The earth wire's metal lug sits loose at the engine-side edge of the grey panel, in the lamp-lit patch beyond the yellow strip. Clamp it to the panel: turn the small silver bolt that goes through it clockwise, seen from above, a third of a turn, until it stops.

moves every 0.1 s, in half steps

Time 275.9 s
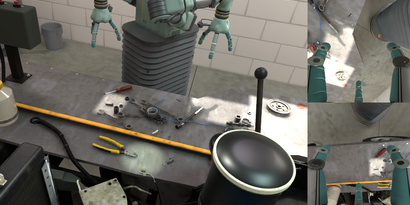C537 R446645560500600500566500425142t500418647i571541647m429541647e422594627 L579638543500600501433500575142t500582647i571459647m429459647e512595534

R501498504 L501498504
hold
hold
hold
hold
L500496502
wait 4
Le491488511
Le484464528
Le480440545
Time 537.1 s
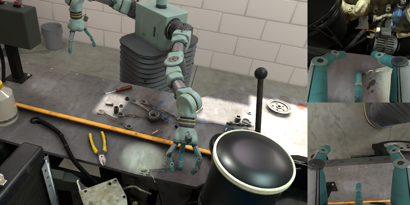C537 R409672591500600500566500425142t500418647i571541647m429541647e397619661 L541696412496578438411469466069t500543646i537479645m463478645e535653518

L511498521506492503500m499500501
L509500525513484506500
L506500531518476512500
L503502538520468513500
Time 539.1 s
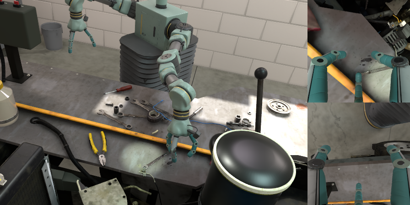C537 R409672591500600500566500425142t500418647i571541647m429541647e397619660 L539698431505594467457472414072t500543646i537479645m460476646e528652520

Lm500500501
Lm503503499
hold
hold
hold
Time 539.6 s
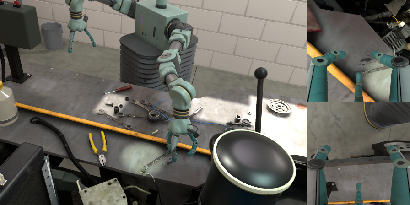C537 R409672591500600500566500425142t500418647i571541647m429541647e397618661 L539697430506594466457472414070t500543646i537479645m462478646e528651520

hold
hold
L501494504
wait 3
L496494501500500502500t500497496i496502495m504502495
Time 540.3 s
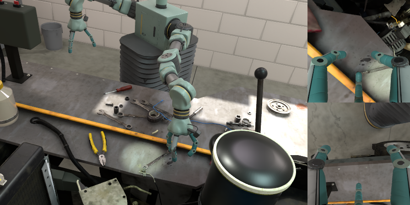C537 R409672591500600500566500425142t500418647i571541647m429541647e397618661 L539697430506594466456472414070t500543646i537479645m462478646e528651520

L490494499t500492492i490506487m511506487
L484494498499500506500t500488488i490506488m511506488
L478496499497502508500t500489491i491506493m510506492
L471498498497500510500t500493495i491505498m509505498
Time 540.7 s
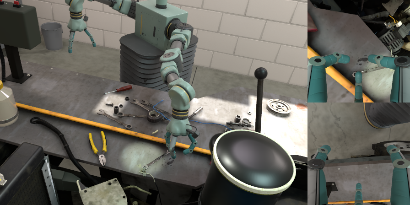C537 R409672591500600500566500425142t500418647i571541647m429541647e397618661 L537697429503594466457471415045t500531634i526485633m474485633e530649519

L467500498498500512500t500496498i490506499m510506499
L464502499498500514500t500497499i495503499m505503499
L462504501496502517500t500495500i496502500m504503500
L458506502496502517500t500493500i498501500m502501500
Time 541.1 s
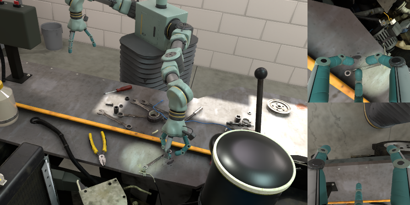C537 R409672591500600500566500425142t500418647i571541647m429541647e397618661 L532698428497594465459467415030t500527633i518489632m482489633e532649519

L458506504496502517500t500495500
L462508503498500514500t500496500
L468508504498500512500t500500499i497502499m503502499
L472508504497500510500t500498500i499500500m501500500
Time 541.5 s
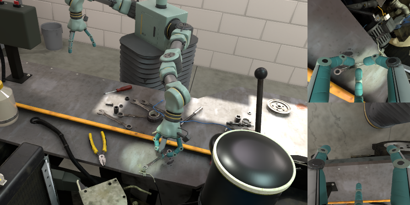C537 R409672591500600500566500425142t500418647i571541647m429541647e397618661 L525699427488592464462462416023t500520633i517490632m483490633e530650519

L476508505497500508500i501500500
L480508505i501499500m499499500
L485510506m499500500
L493506505500500502500
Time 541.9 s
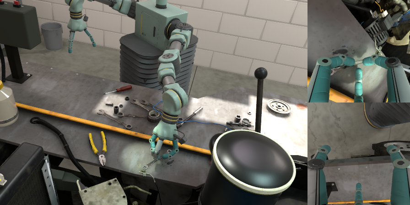C537 R409672591500600500566500425142t500418647i571541647m429541647e397618661 L520702427484591463463460416022t500519633i516490632m484490632e529651520

hold
hold
hold
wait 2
L501496508
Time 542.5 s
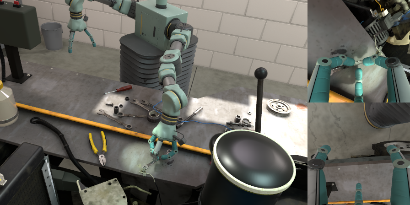C537 R409672591500600500566500425142t500418647i571541647m429541647e397618661 L520702427484591463464460416022t500519633i516490632m484491632e530651519

L501496510
hold
hold
hold
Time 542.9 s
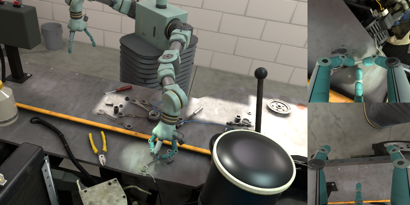C537 R409672591500600500566500425142t500418647i571541647m429541647e397618661 L520702427484591463464460416022t500519633i516490632m484491632e528652520

hold
L499504508
L497510510
L495514511
L497514508
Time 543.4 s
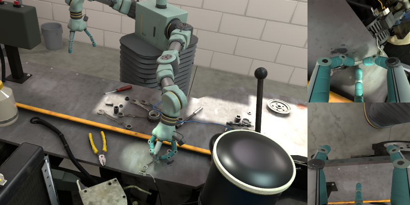C537 R409672591500600500566500425142t500418647i571541647m429541647e397618661 L520704428484591463464460416022t500519633i516490632m484491632e526653520

L499512508
L501508506
hold
L501500506i500500501
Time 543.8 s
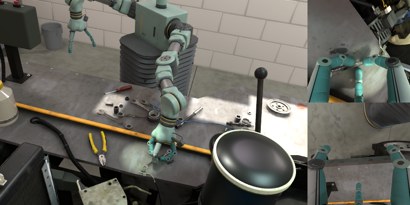C537 R409672591500600500566500425142t500418647i571541647m429541647e397618661 L519706428484591463464460416021t500519633i516490632m484491632e526654520

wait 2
Li501500501m500499501
Li501499501
Lt500495500i496502501m504501501
hold
Lt500495499m504502500
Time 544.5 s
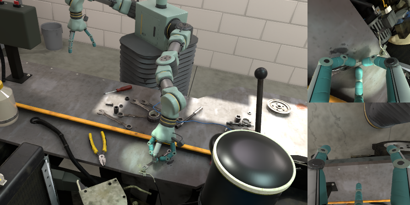C537 R409672591500600500566500425142t500418647i571541647m429541647e397618660 L519706428484591463464460416015t500515633i513493632m486492633e526654520

Lt500495500i496502500m504502500
Lt500496500i496502500m504502500
Lt500496500i500499500m500499500
Lt500495500i500499500
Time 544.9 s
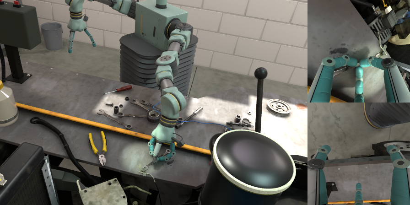C537 R409672591500600500566500425142t500418647i571541647m429541647e397618660 L519706428484591463464460416008t500510633i512495633m488494633e526654520

Lt500495500
Lt500495500
Lt500500499i497500499m503501499
Lt500499498i494502497m506503497
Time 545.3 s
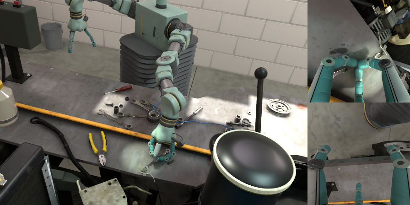C537 R409672591500600500566500425142t500418647i571541647m429541647e397618661 L519706428484591463464460416006t500505632i512494632m488493632e526655520

Lt500498496i492504495m508504495
Li492503495
Lt500498498
hold
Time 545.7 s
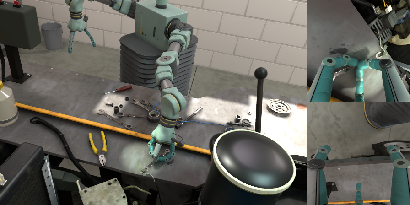C537 R409672591500600500566500425142t500418647i571541647m429541647e397618661 L519707428484592463464460416004t500504630i512496632m488496632e526655520

hold
L501492506498500500500t500499500
L501488506496500501500
L499484506494500501500
L499482504494500501500
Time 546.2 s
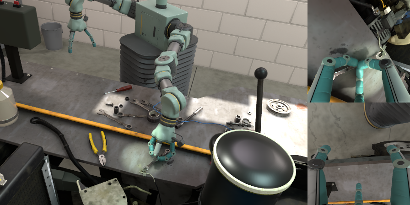C537 R409672591500600500566500425142t500418647i571541647m429541647e397618661 L519706428483591462464459416004t500504630i512496632m488496632e524655521

L496486501494502503500t500503501i497499499m503499499
L496488497494502503500
L493494493495502505500t500501501i496500498m504500498
L493498493t500498499i493501496m507502496
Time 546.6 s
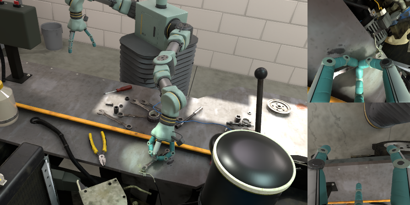C537 R409672591500600500566500425142t500418647i571541647m429541647e397618661 L518704427482589459464455418006t500507631i511496632m488495632e523655521

L495502495t500497498i492502495m508503495
L496502501
L499500504498500500500
hold
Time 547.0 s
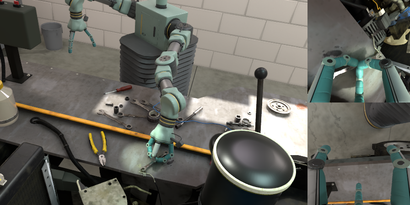C537 R409672591500600500566500425142t500418647i571541647m429541647e397618661 L517705425481589458464454419004t500505630i511497632m488495632e525655521

hold
hold
hold
L501496504500498500500
hold
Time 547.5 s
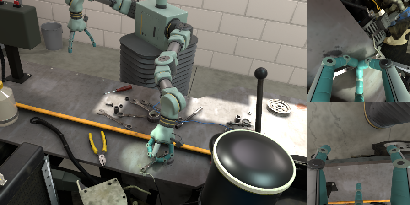C537 R409672591500600500566500425142t500418647i571541647m429541647e397618661 L517705425481589458464454419004t500505630i511497632m488495632e524655521

L503498504500496500500
hold
hold
Lt500502501i497498499m503499498
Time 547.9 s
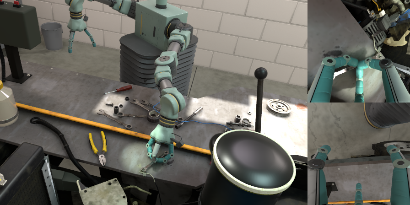C537 R409672591500600500566500425142t500418647i571541647m429541647e397618661 L518705425482589458466454418004t500505630i511497632m488495632e525655521

L501498506
Lt500502501
Lt500499500i495500497m506501497
Lt500497499i492502496m508503496
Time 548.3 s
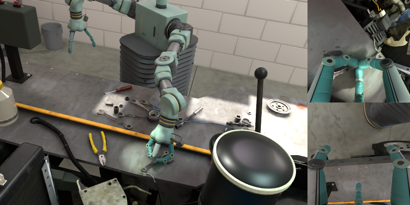C537 R409672591500600500566500425142t500418647i571541647m429541647e397618661 L518706425482589458466454418005t500506631i511496632m488494632e525655521

hold
Li493501496m507503496
Lt500507505i500497502m501499501
Lt500523513i513489510m487491509
Lt500536515i523483513m477485512
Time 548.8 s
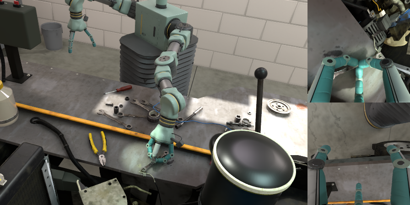C537 R409672591500600500566500425142t500418647i571541647m429541647e397618661 L518705425482589458466454418011t500511634i513495634m487493634e525655521

Lt500528512i525483511m476486511
Lt500519504i524484508m477486508
Lt500508501i523484506m479485506
Lt500504500i523483505m479484505
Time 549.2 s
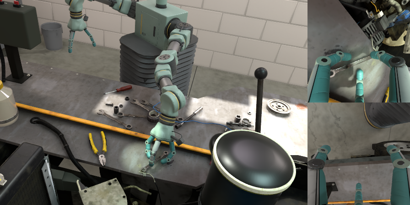C537 R409672592500600500566500425142t500418647i571541647m429541647e397619660 L517703426481588457466453418054t500541646i528487642m471487642e525654521

L502518502t500500499i522482504m480483504
Lt500500499i521481504m481483504
Li521481503m482482503
Lt500501500i520480502m482482502
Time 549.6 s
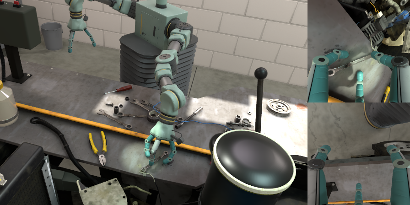C537 R409672592500600500566500425142t500418647i571541647m429541647e397619660 L517702426481588457466453419065t500542645i536484644m464483644e525654521

L504524501i519480502m483481502
L504516501i519480502m484481502
L504508501500502498500i518480501
L504502501499504490500i516480501m486481501
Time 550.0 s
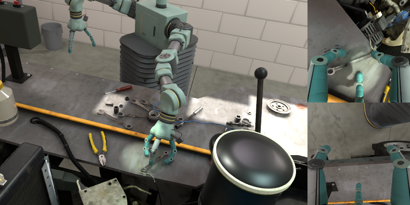C537 R409672592500600500566500425142t500418647i571541647m429541647e397619660 L517701426482589457465453418075t500543645i542479646m458479646e525653521

L504496503497508480500i512481500m490483500
L505492505497510474500i507485500m493485500
L505488505494510471500i501492499m496487500
L505486505492510469500i491508500m499488500
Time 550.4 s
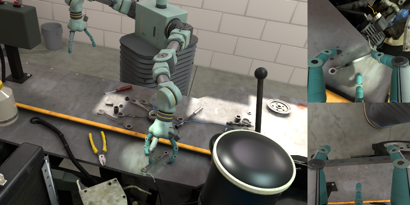C537 R409672591500600500566500425142t500418647i571541647m429541647e397619660 L518699426490590457457457421092t500543645i552461646m452474647e522652521

L505486507492512467500i487515499m502490500
L505488507492512469500i488515499m505494500
L507488507494512469500i492509499m506497500
L507490507494510469500m508500499
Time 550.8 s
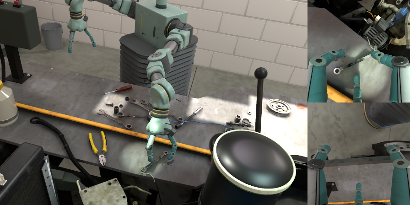C537 R409672591500600500566500425142t500418647i571541647m429541647e397618660 L519697426502589454445462425080t500543645i539477646m456467647e517653524

L507488509492510469500i498502500m507504499
L505488509492510469500m505510499
L506486511492510469500m502510500
L506488511494510469500m501508500
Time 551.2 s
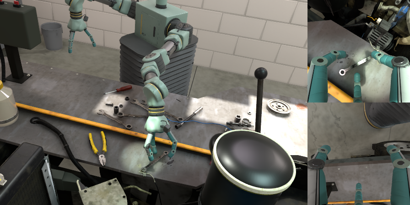C537 R409672591500600500566500425142t500418647i571541647m429541647e397618661 L520696427514585450435470430072t500543645i537478646m462475646e511656526

L508490511494510471500
L510496511495510474500
L510502511495508478500
L507502509496506484500
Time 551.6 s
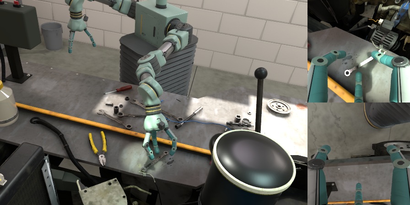C537 R409672591500600500566500425142t500418647i571541647m429541647e397618661 L521696428524581446427479435070t500543645i537478646m463478646e506660529

hold
hold
hold
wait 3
L502498502
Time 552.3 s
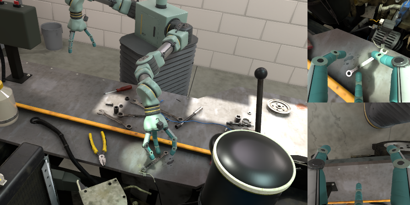C537 R409672591500600500566500425142t500418647i571541647m429541647e397618661 L522696428527579445425481436070t500543645i537478646m463478646e505661530

hold
hold
hold
L500496502
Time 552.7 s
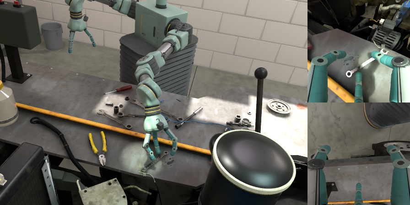C537 R409672591500600500566500425142t500418647i571541647m429541647e397618661 L522696428527579445425481436070t500543645i537478646m463478646e505661530

hold
hold
L504498503
L506502501
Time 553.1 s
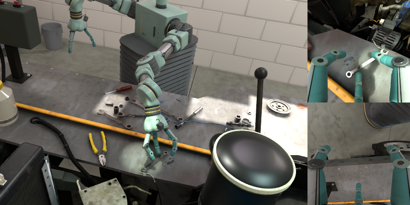C537 R409672591500600500566500425142t500418647i571541647m429541647e397618661 L522696427527579445425481436070t500543645i537478646m463478646e505661529

L510502499
L510500497500504500500
L511498494500510500500
L511496492500516500500
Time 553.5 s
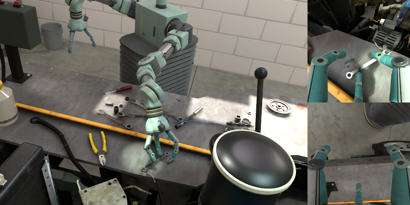C537 R409672591500600500566500425142t500418647i571541647m429541647e397618661 L524697426525579445423481438070t500543645i537478646m463478646e507661529

L513496490500522500500
L515496488500528500500
L516496484500532500500
L516496482500536500500
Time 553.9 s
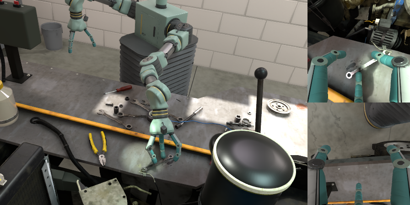C537 R409672591500600500566500425142t500418647i571541647m429541647e397618661 L526697423516580442415481451070t500543645i537478646m463478646e509661528

L515494478498538500500
L515494478498540500500
L513494478498538500500
L511496478500538500500
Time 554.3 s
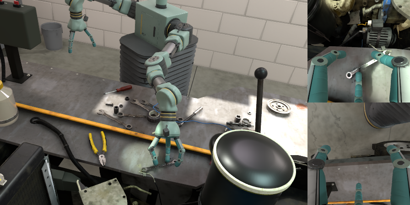C537 R409672591500600500566500425142t500418647i571541647m429541647e397618661 L528697419503579439406481471070t500543645i537478646m463478646e515658525

L510496481500534500500
L508496481500530500500
L506496485500526500500
L504496487500522500500
